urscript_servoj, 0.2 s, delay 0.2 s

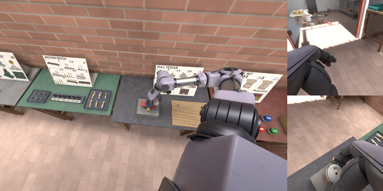R joints -30 63 126 71 -65 -19, 265 -367 1029, -36 -8 -93, 59 76 -29, 41, tips 15 21 124, 23 77 125, 5 78 126, -13 70 122, -33 70 109. L joints -39 9 134 144 87 -52, 231 326 981, 50 12 -86, 35 -93 7, 96, tips 15 12 123, 26 -105 124, 5 -106 125, -16 -106 122, -40 -102 103. Torso joints 655. Base. Head -59 63. Camera 192 -54 1748, 23 -39 -89, -86 -51 0
servoj([-0.5253, 1.1064, 2.2056, 1.2380, -1.1335, -0.3347]) # right
rq_move(145) # right
set_thumb([0.015, 0.021, 0.124]) # right
set_index([0.023, 0.077, 0.125]) # right
set_middle([0.005, 0.078, 0.126]) # right
set_ring([-0.013, 0.070, 0.122]) # right
set_little([-0.033, 0.070, 0.109]) # right
servoj([-0.6781, 0.1562, 2.3399, 2.5198, 1.5132, -0.9154]) # left
rq_move(0) # left
set_thumb([0.015, 0.012, 0.123]) # left
set_index([0.026, -0.105, 0.124]) # left
set_middle([0.005, -0.106, 0.125]) # left
set_ring([-0.016, -0.106, 0.122]) # left
set_little([-0.040, -0.102, 0.103]) # left
set_torso([0.655])
set_base([0.000, 0.000, 0.0000])
set_head([-1.0316, 1.1023])

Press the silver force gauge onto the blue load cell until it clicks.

servoj([-0.4374, 0.9501, 2.2000, 1.3226, -1.1427, -0.8837]) # right
rq_move(185) # right
set_thumb([0.020, 0.060, 0.109]) # right
set_index([0.021, 0.051, 0.118]) # right
set_middle([0.005, 0.060, 0.121]) # right
servoj([-0.6781, 0.1567, 2.3399, 2.5206, 1.5134, -0.9153]) # left
set_head([-1.0304, 1.1023])
